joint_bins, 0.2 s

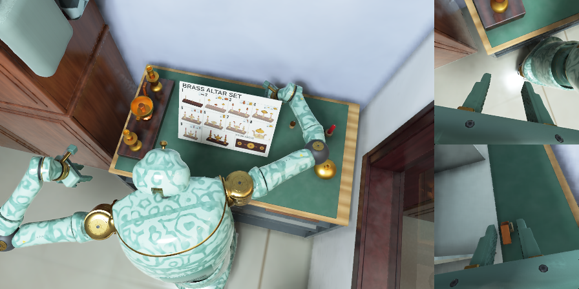R joints 101 83 -95 86 -67 72 -96, 543 -432 80, 30 62 -73, 90 -44 0, 31. L joints 135 90 -73 140 -96 123 -45, 331 298 268, 14 -26 -95, -88 -48 0, 47. Torso joints 158. Base. Camera -107 -131 1444, 34 -6 -94, -23 -97 -2

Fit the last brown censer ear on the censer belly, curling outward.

125 126 128 129 130 123 130 72 128 128 128 128 128 128 128 110 128 128 128 128
